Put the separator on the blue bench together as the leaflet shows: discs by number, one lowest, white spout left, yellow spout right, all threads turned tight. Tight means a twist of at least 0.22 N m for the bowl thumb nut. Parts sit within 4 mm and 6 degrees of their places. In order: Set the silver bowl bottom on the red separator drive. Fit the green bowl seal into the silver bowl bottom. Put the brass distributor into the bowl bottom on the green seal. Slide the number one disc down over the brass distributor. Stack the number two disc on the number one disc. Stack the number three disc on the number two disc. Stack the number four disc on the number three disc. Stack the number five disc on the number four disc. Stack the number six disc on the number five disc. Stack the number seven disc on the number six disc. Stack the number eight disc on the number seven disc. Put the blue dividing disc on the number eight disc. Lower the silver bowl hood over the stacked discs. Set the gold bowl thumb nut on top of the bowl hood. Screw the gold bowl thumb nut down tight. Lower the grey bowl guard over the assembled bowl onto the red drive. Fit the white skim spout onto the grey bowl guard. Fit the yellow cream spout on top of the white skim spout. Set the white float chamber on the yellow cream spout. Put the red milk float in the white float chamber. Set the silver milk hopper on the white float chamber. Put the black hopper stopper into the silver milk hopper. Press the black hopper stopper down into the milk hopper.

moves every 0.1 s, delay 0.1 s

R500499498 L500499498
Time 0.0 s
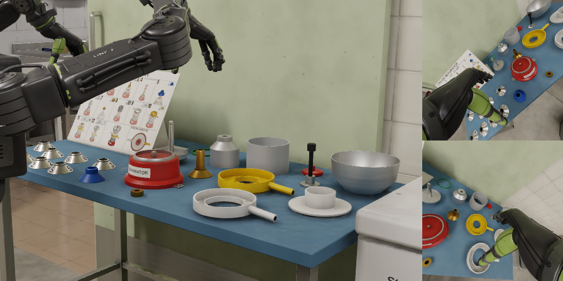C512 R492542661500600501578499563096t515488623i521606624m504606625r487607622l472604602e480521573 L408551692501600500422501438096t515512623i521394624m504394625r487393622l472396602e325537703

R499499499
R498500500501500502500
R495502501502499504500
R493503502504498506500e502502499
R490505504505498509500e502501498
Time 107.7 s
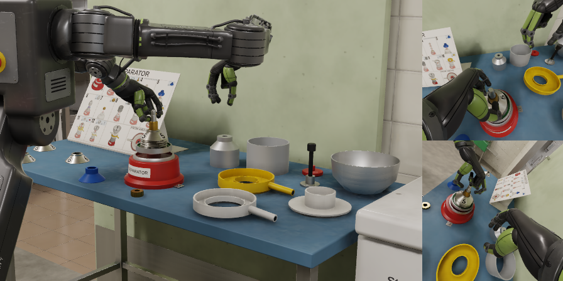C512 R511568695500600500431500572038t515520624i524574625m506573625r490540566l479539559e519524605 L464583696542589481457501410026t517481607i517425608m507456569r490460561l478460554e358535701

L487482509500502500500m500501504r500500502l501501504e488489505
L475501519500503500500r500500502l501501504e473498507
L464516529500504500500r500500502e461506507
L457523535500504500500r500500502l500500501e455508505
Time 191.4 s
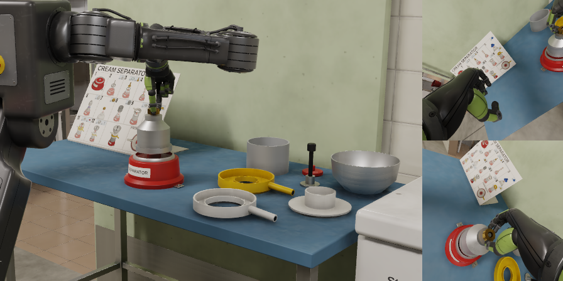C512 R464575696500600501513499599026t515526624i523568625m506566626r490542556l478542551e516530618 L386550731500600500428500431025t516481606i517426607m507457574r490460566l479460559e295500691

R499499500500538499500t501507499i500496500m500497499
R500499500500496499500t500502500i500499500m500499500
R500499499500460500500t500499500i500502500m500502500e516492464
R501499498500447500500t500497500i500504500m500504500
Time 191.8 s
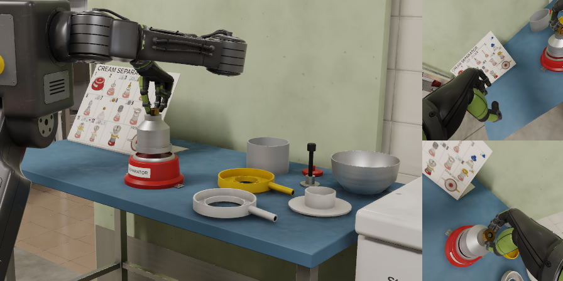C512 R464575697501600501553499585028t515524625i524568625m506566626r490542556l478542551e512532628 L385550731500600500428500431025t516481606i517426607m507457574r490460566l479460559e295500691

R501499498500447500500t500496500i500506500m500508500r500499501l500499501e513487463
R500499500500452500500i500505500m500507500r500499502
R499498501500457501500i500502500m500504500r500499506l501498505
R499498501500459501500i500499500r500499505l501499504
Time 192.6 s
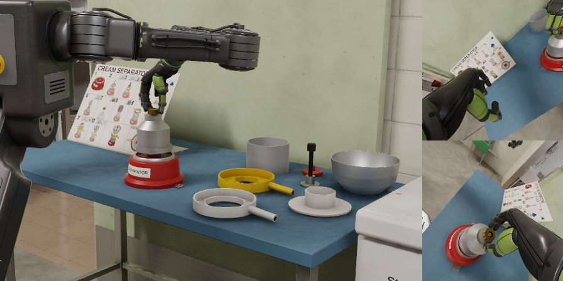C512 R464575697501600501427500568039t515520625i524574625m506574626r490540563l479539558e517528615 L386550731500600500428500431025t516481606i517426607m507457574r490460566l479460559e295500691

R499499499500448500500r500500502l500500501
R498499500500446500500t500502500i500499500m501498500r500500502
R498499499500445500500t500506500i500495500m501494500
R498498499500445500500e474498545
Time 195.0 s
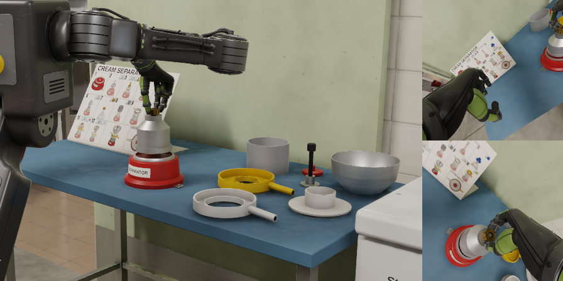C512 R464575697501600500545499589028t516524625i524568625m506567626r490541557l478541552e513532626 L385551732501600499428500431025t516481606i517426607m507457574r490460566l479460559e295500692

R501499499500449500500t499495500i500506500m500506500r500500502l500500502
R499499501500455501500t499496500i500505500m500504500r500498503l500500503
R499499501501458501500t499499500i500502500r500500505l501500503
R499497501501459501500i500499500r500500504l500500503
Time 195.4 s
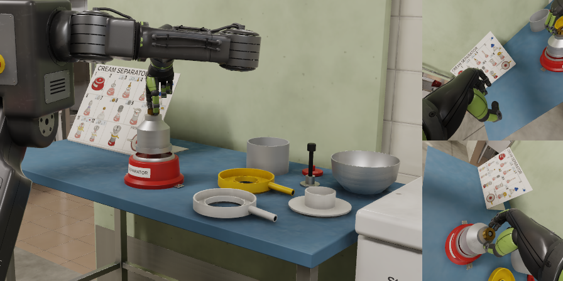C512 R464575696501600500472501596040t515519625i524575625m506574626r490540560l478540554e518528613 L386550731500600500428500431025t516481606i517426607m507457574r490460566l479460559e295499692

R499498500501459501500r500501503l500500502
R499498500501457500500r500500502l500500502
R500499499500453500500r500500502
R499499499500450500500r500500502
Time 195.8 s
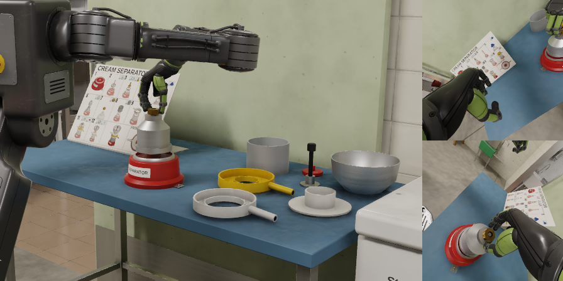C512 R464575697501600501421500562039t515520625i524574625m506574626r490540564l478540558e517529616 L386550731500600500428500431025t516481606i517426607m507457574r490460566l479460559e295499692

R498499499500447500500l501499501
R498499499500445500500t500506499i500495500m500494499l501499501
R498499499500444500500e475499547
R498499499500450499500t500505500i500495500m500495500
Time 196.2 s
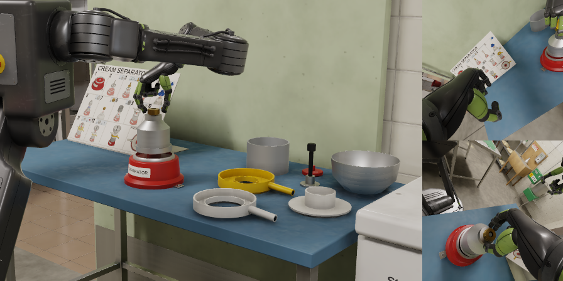C512 R464575697500600501401500488037t515521625i524573625m506573625r490540566l479540559e510532632 L386550731500600500428500431025t516481606i517426607m507457574r490460566l479460559e295499691

R499498499500470499500t500503500i500495500m500496500
Rt500498500i500501500m500496500
Rt500501500i500499500m500499500
Rt500506499i499497499m500499499r500500499
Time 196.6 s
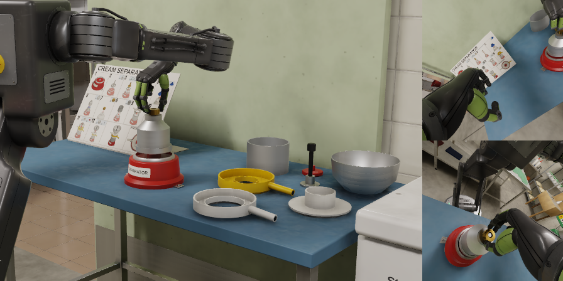C512 R463575697499600501417500444029t515524625i524569626m506567625r490540566l479539559e504531643 L386550731500600500428500431025t516481606i517426607m507457574r490460566l479460559e294500691

R501500499500505499500t500510498i499495499m500497499r500500497l500500497
R500500499500525499500
R501500499501545499500t501509498m500495498r500500497
R501499498501554500500t502510498i499495499r500500497l501501498e525498456
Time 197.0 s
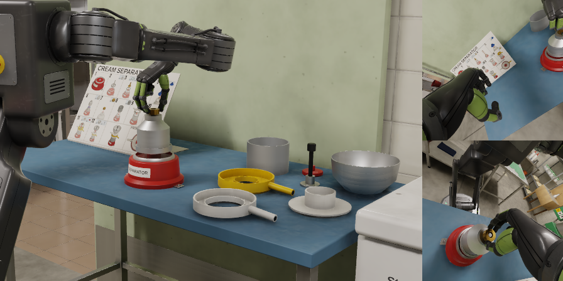C512 R463575697501600501410501457027t514526624i524568625m506568625r490540564l479540557e506532640 L386550731500600500428500431025t516481606i517426607m507457574r490460566l479460559e294500691

R501499498501555501500t502512498i499494499m500494498r500500497l501501498
R501499499501553501500t503513497i499493499m500493498r500500497l501501498
R500499499501551500500t503515496i499492498r500500497l500500498
R500500499501547500500m500492497l500500498
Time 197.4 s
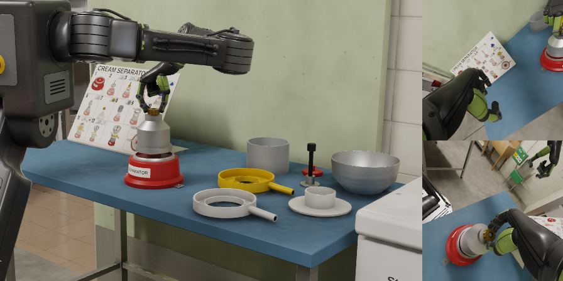C512 R464575697501600501407500536026t514526624i524568625m506567625r490540560l479541554e515531622 L386550731500600500428500431025t516481606i517426607m507457574r490460566l479460559e294500691

R500499499501543500500t502514496r500501498l500500498
R500499499500542500500l500501498
R500500499500541500500
R500499499500541500500r499501499
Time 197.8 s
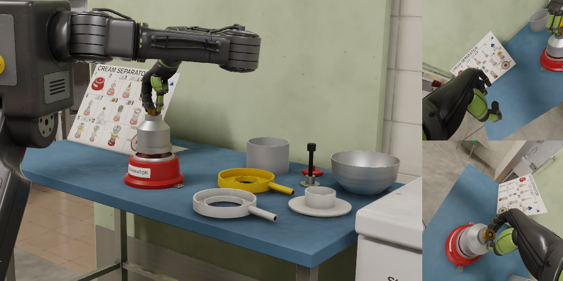C512 R464575697501600501449500586026t515526624i524568625m506567625r491541558l479541552e518528613 L386550731500600500428500431025t516481606i517426607m507457574r490460566l479460559e295500691

R500499499501544500500
R500499499501548500500
R500499499501551500500r500501499
R500499500500553500500e481507547
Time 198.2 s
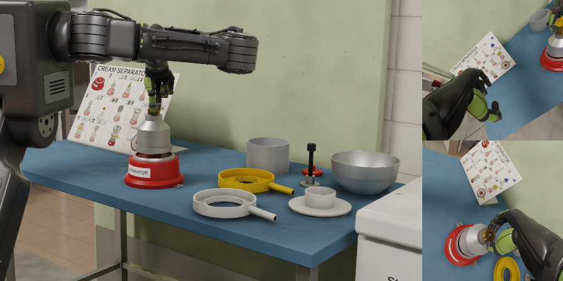C512 R464575696501600501513499599026t515526624i524568625m506567625r490541557l478542551e516530618 L386550731500600500428500431025t516481606i517426607m507457574r490460566l479460559e295500692

R500499500500538500500t501509498i499495499m500496499
R500499500500496499500t500502500i500499500m500499500r500499500
R501499499500460500500t500499500i500502500m500502500
R501499497500447500500t500497500i500504500m500504500
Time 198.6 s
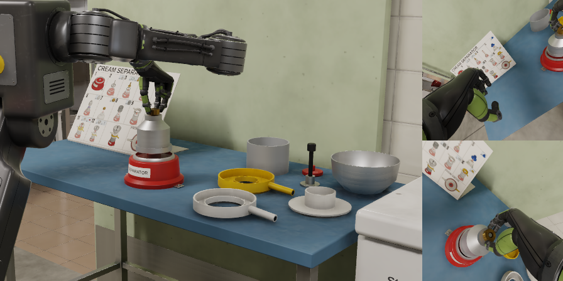C512 R463575697501600501552499585027t515525624i524568625m506567625r490542556l478541551e512532629 L385551732500600499428500431025t516481606i517426607m507457574r490460566l479460559e295500691

R501499498500447500500t500496500i500505500m500505500e513487463
R500499500500452500500
R499499501500456501500i500502500m500502500
R499499501500458501500i500501500m500501500r500499502l500499501
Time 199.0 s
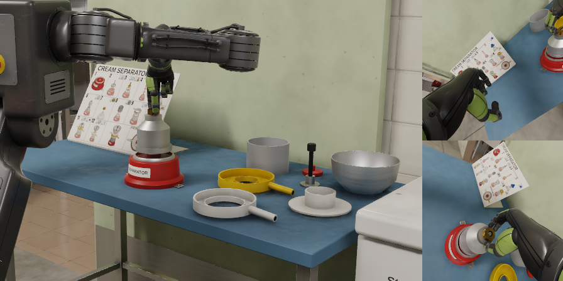C512 R464575696502600500480500598036t515521624i524573625m506572625r490541557l478541551e518528614 L386550731500600500428500431025t516481606i517426607m507457574r490460566l479460559e295499691

R499497501501459501500m500501500r500499503l501497503
R499497500501459501500r500501505l500498505
R500499499500456500500r500500506
R499499499500452500500l500500502
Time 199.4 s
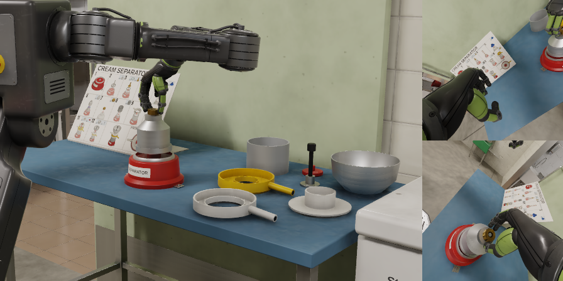C512 R464575697501600501426500568038t515520624i524574625m506573625r490540560l479539554e517528615 L386550731500600500428500431025t516481606i517426607m507457574r490460566l479460559e295500691

R498499499500448500500i499500500r500499503l501500502
R498499500500445500500t500502500i499499500m500499500r500500503l501500503
R498499499500444500500t500505500i500495500m500495500r500500502e477501546
R498498499500445500500t500505500i500495500l500500502
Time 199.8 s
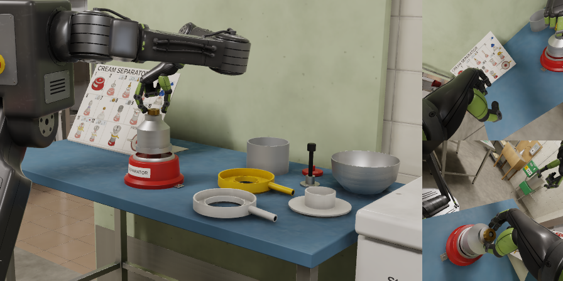C512 R464575697501600501400501498038t515521624i524574625m506573625r490540565l479539558e511532630 L386550731500600500428500431025t516481606i517426607m507457574r490460566l479460559e295500691

R499498499500474499500t500505500i500495500m500495500
R500499499500518499500t499500500i500495500m500495500
R502500498501546499500i500499500m500495500e522499463
R502500497501555500500t501502500i500499500m500499500
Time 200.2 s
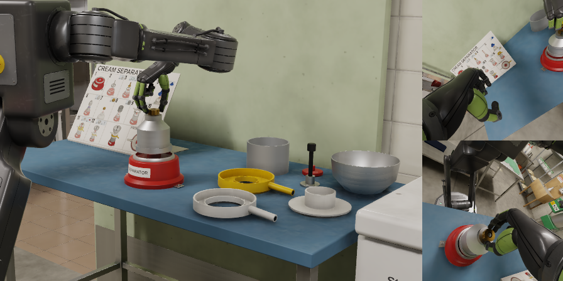C512 R463575697500600501406501466029t515524625i524569626m506567625r490540566l479539560e507532638 L385551732501600499428500431025t516481606i517426607m507457574r490460566l479460559e294500691

R502499498500555500500t502510498i499497499m500498499r500500499l500500499
R501499500500553500500t503515496i499494498m500494497r500500497l501500497
R500499500501550500500t503517496i499492498m499490496
R500499499502546500500r500500497l501501497e508491474
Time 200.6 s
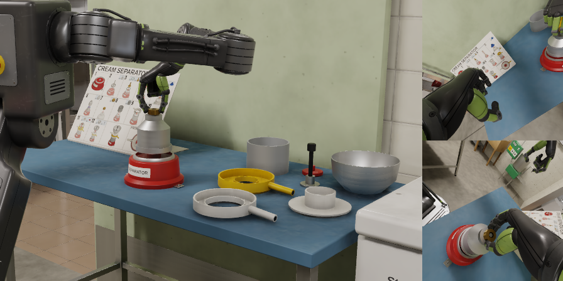C512 R464575697501600500410501544028t515526624i524568625m507568626r490540565l479539558e516530620 L386550731500600500428500431025t516481606i517426607m507457574r490460566l479460559e294500691

R500499499501542500500t501514496r500500497
R500499499501541500500t501513497m500492497r500500497l500500498
R500499499500541500500t500511497i499494498r500500497l500500498
R500499499500542500500t501512497i499493498r500500497l500500498
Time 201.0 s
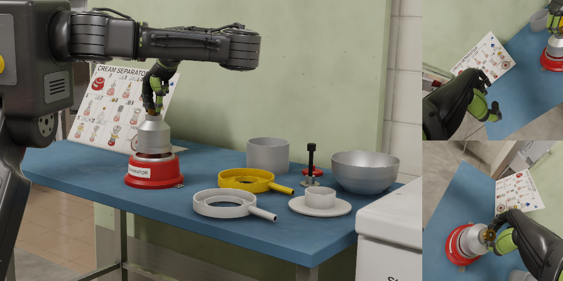C512 R464575697501600501456500590027t515526624i524568625m506568626r490540561l479540555e518528612 L386550731500600500428500431025t516481606i517426607m507457574r490460566l479460559e295500691

R500499499501546500500t501514497m500491497l500501498
R500499499501549500500t501516496i499493499r500501498l500501498
R500499500501552500500
R500499500501552500500t501513497m499492497
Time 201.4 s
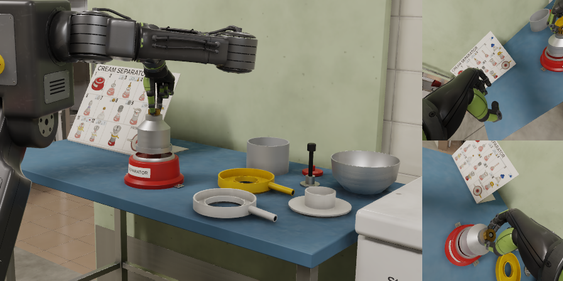C512 R464575696501600500522499598027t515526624i524568625m507568625r490540558l479540552e516530620 L386550731500600500428500431025t516481606i517426607m507457574r490460566l479460559e295500692

R500499499500519500500t501506499i499497499m500497499
R500499499500474500500t500499500i500501500m500501500r500499501l500500501e510492478
R502499498500451500500t500498500i500503500m500503500
R502499498500446500500t500496500i500505500m500505500
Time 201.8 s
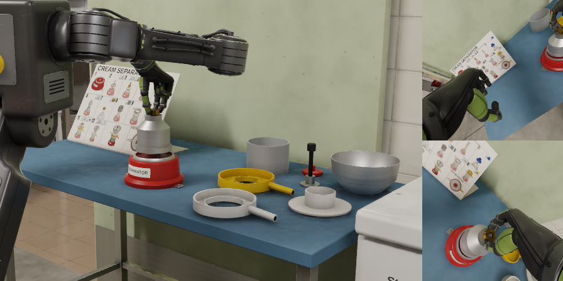C512 R463575697501600501545499590029t515524625i524568625m507568625r491540558l479541552e513532626 L385551732501600499428500431025t516481606i517426607m507457574r490460566l479460559e295500691

R500499499500449500500t500496500m500505500e509488471
R499498500500455500500
R500498501500458501500
R500498501500458501500m500501500r500500502l500500502
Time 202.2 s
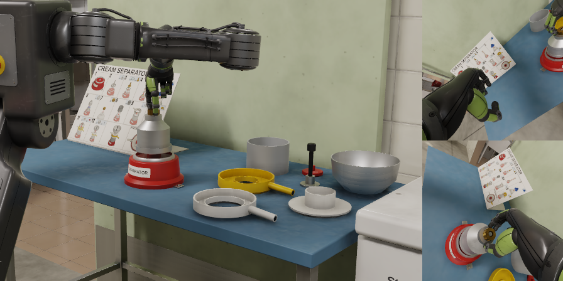C512 R464575696502600500472500596038t515520624i524573625m507573626r491540559l478541553e518527613 L386550731500600500428500431025t516481606i517426607m507457574r490460566l479460559e295500691

R500498500501459501500l500500503
R499498500501458501500r499501504l500500503
R499499499500454500500
R498499499500450500500i500501500r500501503l500500502
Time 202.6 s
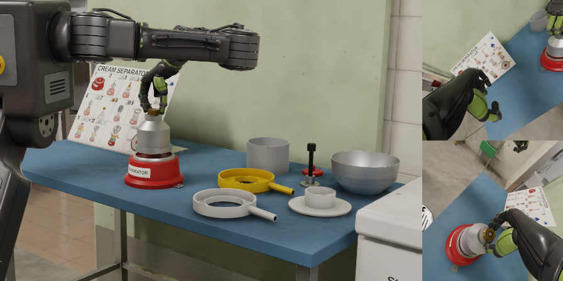C512 R464575697501600501421500561039t515520624i524573625m507574626r490540561l478541555e517528616 L386550731500600500428500431025t516481606i517426607m507457574r490460566l479460559e295500691

R498499500500447500500r500500502
R498499499500445500500t500505500i500495500m500494500r500500503l501498503
R498499499500444500500
R499499499500449499500t500505500i500495500m500494500
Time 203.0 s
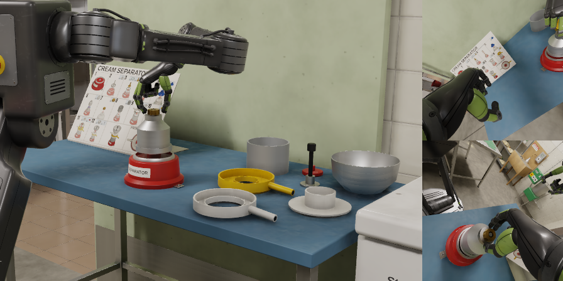C512 R464575697500600501401500488037t515521624i524573625m507573626r490540565l478540558e510532633 L386550731500600500428500431025t516481606i517426607m507457574r490460566l479460559e295500691

R500499499500470499500t500504500i500495500m500494500
R500498498500490499500t500499500i500499500m500497500
Rt500506499i499497499m500498499r500500499
Rt500513497i499494498m499496498r500500497l500500498
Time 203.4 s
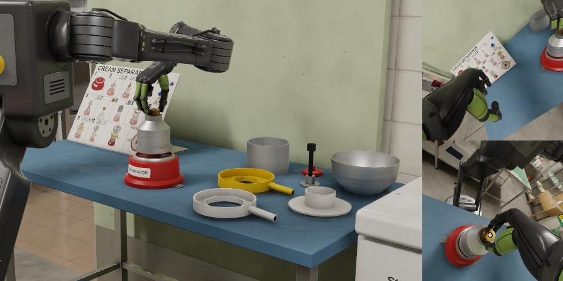C512 R463575697500600501418501443029t515523625i524568626m507567626r490540566l479539559e504532643 L385550731500600500428500431025t516481606i517426607m507457574r490460566l479460559e294500691

Rt501517496i499492498m499494497l501500497
Rr500500497e500497500
R500499500500513500500t502516496i499491498m500492497r500500497l501501497
R500499500500533500500r500500497
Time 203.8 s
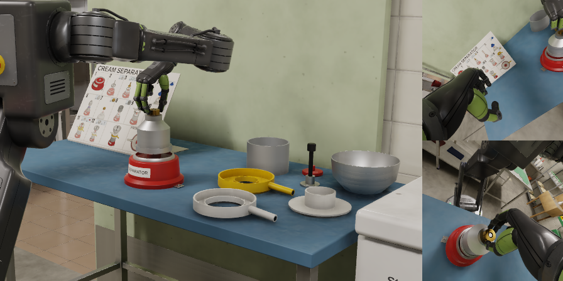C512 R463575697500600501418501443026t515526624i524568625m506566625r490540563l479539557e504531643 L386550731500600500428500431025t516481606i517426607m507457574r490460566l479460559e294500691

R501499499500545500500r500500497l500500498e521500466
R501499499501548500500r500500497l500500498
R501499499501540500500
R500499499501527501500r500501498l500501498
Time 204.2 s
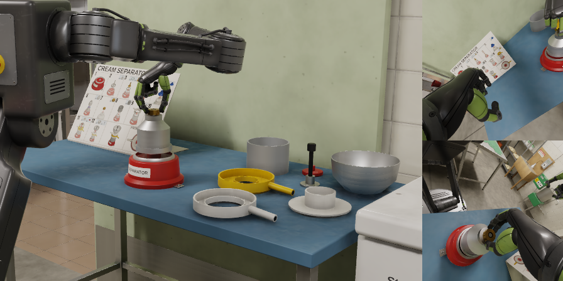C512 R463575697501600501400501498026t514526624i524568625m506566625r490540559l479539554e511531630 L386550731500600500428500431025t516481606i517426607m507457574r490460566l479460559e294500691

R500499499500519501500
R500499499500517500500
R500499499500516499500t503516496r499501499l500501499
R500499499501516500500
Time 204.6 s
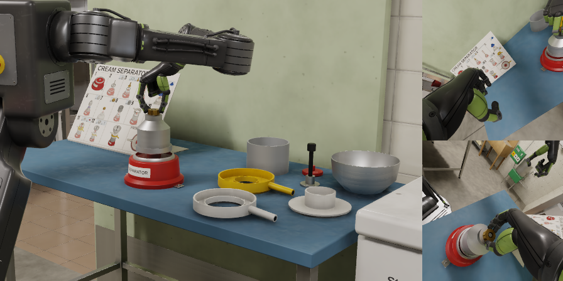C512 R463575697500600501405500532026t514526624i524568625m506566625r490541558l479540552e515531622 L386550731500600500428500431025t516481606i517426607m507457574r490460566l479460559e295500691

R500499499501523500500e505493486
R501499499500535500500r500501499l500501499
R501498499500536500500
R500499499500525500500
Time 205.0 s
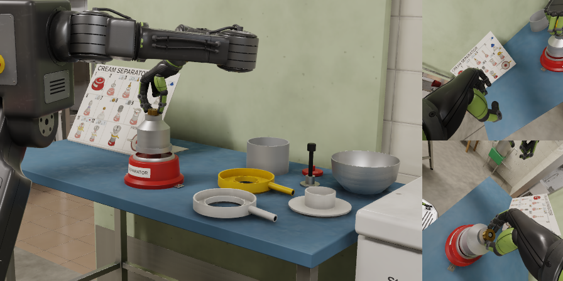C512 R464575697501600501424500565026t515526624i524568625m506566625r490542557l478542551e517529616 L386550731500600500428500431025t516481606i517426607m507457574r490460566l479460559e295499691

R499499499500517500500
R500498499500514500500
R500498499500514500500
R500499499500514500500
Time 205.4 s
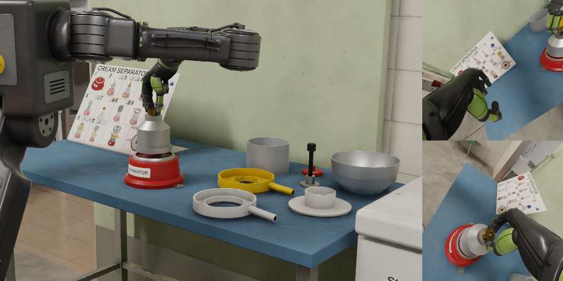C512 R464575697501600501447500585026t515526624i524568625m506566625r490542556l478542551e518528613 L386550731500600500428500431025t516481606i517426607m507457574r490460566l479460559e295500691

R499499499501513500500
R499499499500517500500
R500499498499529500500
R500499499500539500500
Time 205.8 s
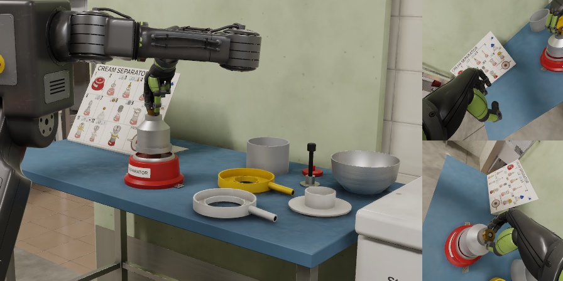C512 R464575697500600501468499595026t515526624i524568625m506566625r490542556l478542551e518528613 L386550731500600500428500431025t516481606i517426607m507457574r490460566l479460559e295500691

R499499499500545499500
R499499499500548500500
R499499499501549500500
R500498499500542499500t502512497i499493498m500495498r500501500
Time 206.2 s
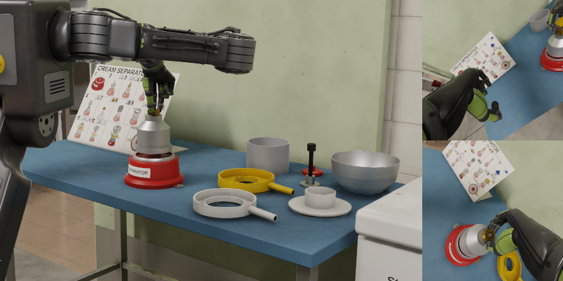C512 R464575697500600500531500595026t515526624i524568625m506566625r490542556l478542551e515531623 L386550731500600500428500431025t516481606i517426607m507457574r490460566l479460559e295500691

R500498499500505499500t501504499i500498499m500498499e497498507
R500499499499467500500t500499500i500501500m500501500r500499500
R501499498499449500500t499497500i500503500m500504500r500499500
R500499498500447501500t499496500i500505500m500506500e514489461
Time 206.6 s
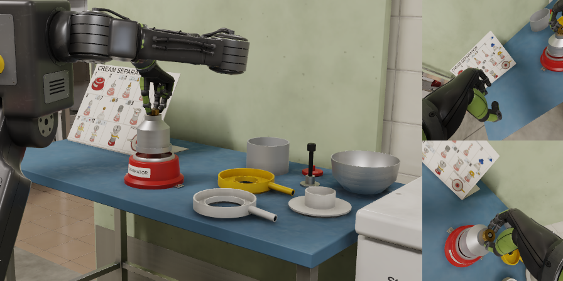C512 R464575697501600500541500591028t516524624i524568625m506566625r490543556l478542551e514531625 L385551731500600499428500431025t516481606i517426607m507457574r490460566l479460559e295500691

R500499499500450501500t499495500i500506500m500507500r500499504l500498504
R499498501500455501500t500497500l500499503
R499498501501458501500t500499500i500501500m500502500r500499507l501498505
R500498501501459501500l501499502
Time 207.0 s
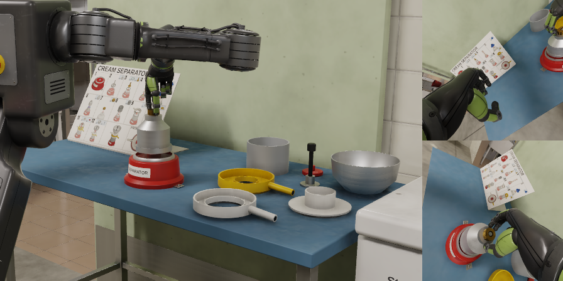C512 R464575696501600499469501595040t515519624i524575625m506574625r490541559l478541553e518528613 L386550731500600500428500431025t516481606i517426607m507457574r490460566l479460559e295500691

R500499500501459501500r500500504l500500502
R499499500500457500500r500500502l500500502
R499499499500453500500r500500502
R498499499500449501500l500500502
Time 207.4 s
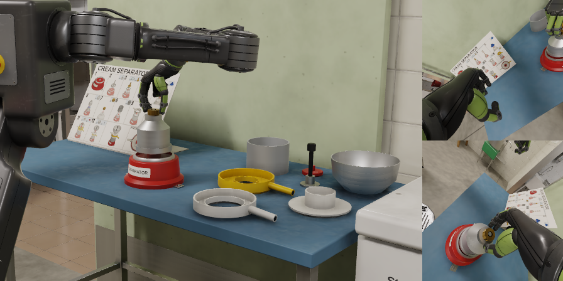C512 R464575697501600500419501559040t515519624i524574625m506574625r490540565l478540556e517529617 L386550731500600500428500431025t516481606i517426607m507457574r490460566l479460559e295500691

R498499499500446500500
R498499499500445500500t500505500i500495500m500495500l501499502e478502546
R498498499500444500500
R499498499500453500500t500505500i500495500m500495500
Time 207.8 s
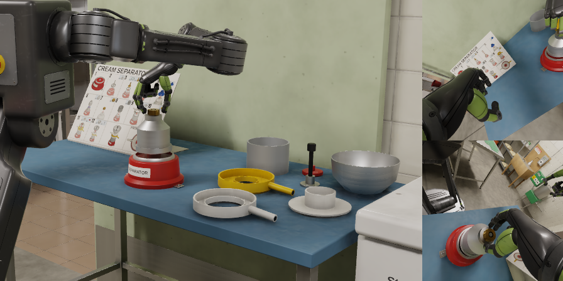C512 R464575697500600501401500484038t515520624i524573625m506573625r490540566l478540559e510532634 L386550731500600500428500431025t516481606i517426607m507457574r490460566l479460559e295500691

R499499499500475499500t500504500i500495500m500495500
R500499498500492499500t500504500i500498500m500495500
R501499498t500499500i499500500m500495500
Rt500505499i499497499m500499499
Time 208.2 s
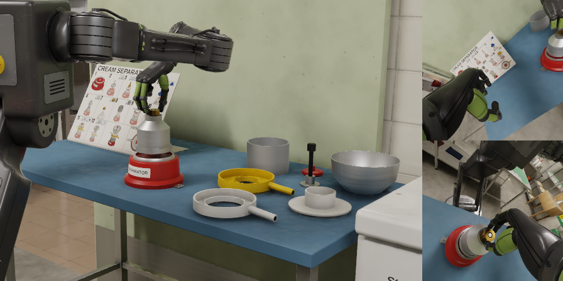C512 R463575697500600501418500443028t515524625i524569626m506567625r490540566l479539560e504532643 L386550731500600500428500431025t516481606i517426607m507457574r490460566l479460559e294500691

Rt501511497i499494498m500497498r500500498l500501498
Rt501514497i499493499m500496498r500500497l501500497
Rt502518495i499490498m500492497r500500497l501500497
Rt502520494i499489497m500491496r500500497l501500497
